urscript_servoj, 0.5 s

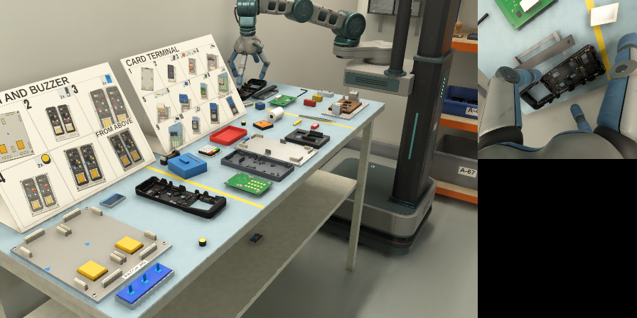R joints -42 -17 65 26 -55 95 97, 397 556 78, 3 -9 -100, 95 30 0, 85, tips 0 -52 157, 124 0 138, 0 52 157, -124 0 138. Torso joints 514. Base. Camera -588 2037 586, 51 -73 -44, -82 -57 0
servoj([-0.7312, -0.3051, 1.1295, 0.4496, -0.9628, 1.6573, 1.6968])
rq_move(120)
set_thumb([0.000, -0.052, 0.157])
set_index([0.124, 0.000, 0.138])
set_middle([0.000, 0.052, 0.157])
set_ring([-0.124, 0.000, 0.138])
set_torso([0.514])
set_base([0.000, 0.000, 0.0000])

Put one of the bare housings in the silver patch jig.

servoj([-0.7350, -0.2975, 1.1703, 0.4053, -0.9789, 1.6601, 1.6562])
